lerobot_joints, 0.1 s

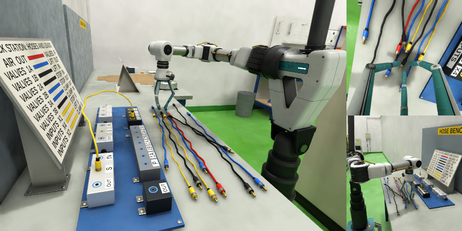R joints 110 83 -103 105 -88 91 -149, 447 -419 41, 0 0 -100, 99 -15 0, 26, tips 0 -19 200, 17 10 200, -17 10 200. Torso joints 275. Base. Camera 682 523 354, -29 -89 -35, -96 29 6
{"j1.pos": 110.5, "j2.pos": 82.9, "j3.pos": -102.5, "j4.pos": 105.2, "j5.pos": -88.0, "j6.pos": 91.4, "j7.pos": -149.2, "grip.pos": 15, "thumb_x.pos": 0.0, "thumb_y.pos": -19.5, "thumb_z.pos": 199.8, "index_x.pos": 16.7, "index_y.pos": 9.9, "index_z.pos": 199.7, "middle_x.pos": -16.7, "middle_y.pos": 9.5, "middle_z.pos": 199.8, "t1.pos": 274.6, "forward.pos": 0.0, "left.pos": 0.0, "turn_left.pos": 0.0}

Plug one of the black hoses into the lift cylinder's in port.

{"j1.pos": 109.0, "j2.pos": 82.8, "j3.pos": -103.2, "j4.pos": 105.5, "j5.pos": -89.0, "j6.pos": 89.7, "j7.pos": -149.3, "grip.pos": 16, "thumb_x.pos": 0.0, "thumb_y.pos": -20.3, "thumb_z.pos": 200.2, "index_x.pos": 17.7, "index_y.pos": 10.4, "index_z.pos": 199.6, "middle_x.pos": -17.0, "middle_y.pos": 9.9, "middle_z.pos": 199.5, "t1.pos": 274.6, "forward.pos": -0.1, "left.pos": 0.2, "turn_left.pos": 0.0}
